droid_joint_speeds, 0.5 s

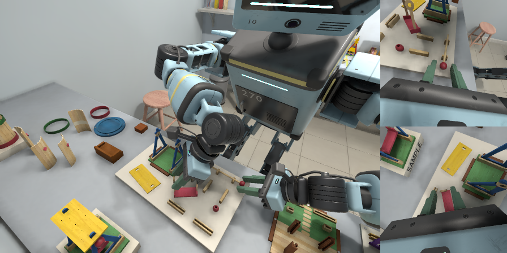R joints 132 0 -101 76 -105 97 119, 590 -7 892, 36 -35 -87, -69 -73 0, 34. L joints 111 66 -97 125 -69 30 -44, 433 127 835, 12 -81 -58, -99 -14 -1, 34. Torso joints 328. Base. Camera 784 217 1326, -57 -52 -64, -69 72 2

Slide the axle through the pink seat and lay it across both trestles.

[-0.01, 0.00, 0.00, 0.00, 0.00, 0.00, 0.00, 0.92, -0.01, 0.00, 0.00, 0.00, 0.00, -0.01, -0.01, 0.88, 0.000, 0.000, 0.000, 0.000]
